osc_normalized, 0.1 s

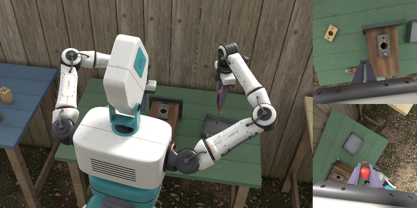R 440 -290 363, 0 0 -100, -88 -47 0, 29. L 454 72 195, 1 0 -100, 13 -99 0, 10. Base. Camera -804 -384 1489, 69 21 -69, 30 -95 0

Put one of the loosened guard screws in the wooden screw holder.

[0.000, 0.000, 0.000, 0.000, 0.000, 0.000, 1.00, -0.106, 0.087, -0.028, 0.000, 0.000, 0.000, 0.99, 0.000, 0.000, 0.000]
